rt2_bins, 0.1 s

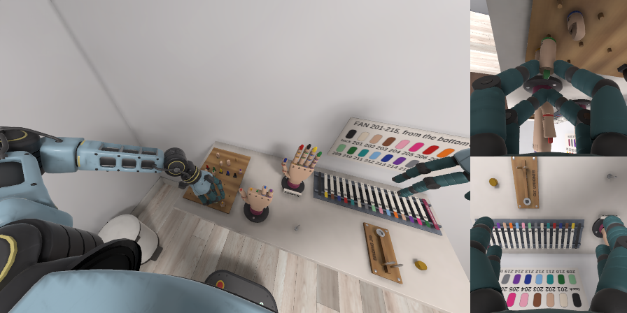R 420 -328 316, 0 0 -100, 0 100 0, 112, tips 19 -66 131, 19 66 131, -19 66 131, -19 -66 131. L 374 180 70, 12 -49 -86, 97 24 0, 10, tips 19 11 129, 19 -15 130, -19 -6 130, -19 3 130. Base. Camera 128 26 616, 63 22 -75, 33 -94 0

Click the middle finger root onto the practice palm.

0 128 128 128 128 128 128 0 128 128 128 128 128 128 128 128 128 128 128 128 129 124 143 127 130 128 255 128 128 128 128 128 128 128 128 128 128 128 128 128 128 128
